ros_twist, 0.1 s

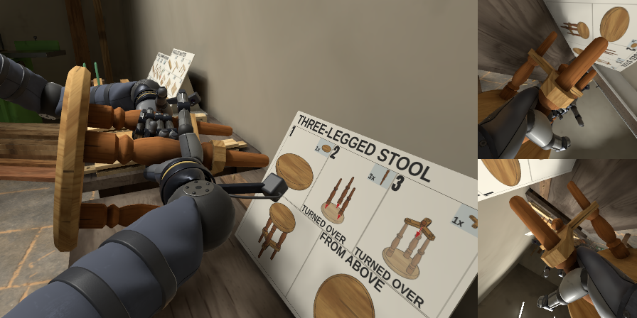R 434 -139 299, 16 74 65, 9 65 -75, 20, tips 23 -1 125, 20 36 72, 6 31 76, -8 25 78, -19 37 104. L 441 -79 289, -15 -86 49, 16 47 87, 15, tips 12 -4 125, 20 -36 73, 6 -34 77, -9 -26 78, -20 -29 82. Base. Camera 260 -635 437, 47 80 -37, 86 -51 -2

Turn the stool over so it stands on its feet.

right_twist: {linear: {x: 0.053, y: -0.052, z: -0.026}, angular: {x: 0.12, y: 0.68, z: 0.03}}
right_gripper: {position: 0.018}
right_thumb: {thumb_x: 0.000, thumb_y: 0.000, thumb_z: 0.000}
right_index: {index_x: 0.000, index_y: 0.000, index_z: 0.000}
right_middle: {middle_x: 0.000, middle_y: 0.000, middle_z: 0.000}
right_ring: {ring_x: 0.000, ring_y: 0.000, ring_z: 0.000}
right_little: {little_x: 0.000, little_y: 0.000, little_z: 0.000}
left_twist: {linear: {x: 0.047, y: -0.050, z: -0.030}, angular: {x: 0.13, y: 0.69, z: -0.08}}
left_gripper: {position: 0.015}
left_thumb: {thumb_x: 0.000, thumb_y: 0.000, thumb_z: 0.000}
left_index: {index_x: 0.000, index_y: 0.000, index_z: 0.000}
left_middle: {middle_x: 0.000, middle_y: 0.000, middle_z: 0.000}
left_ring: {ring_x: 0.000, ring_y: 0.000, ring_z: 0.000}
left_little: {little_x: 0.000, little_y: 0.000, little_z: 0.000}
cmd_vel: {linear: {x: 0.000, y: 0.000}, angular: {z: 0.00}}
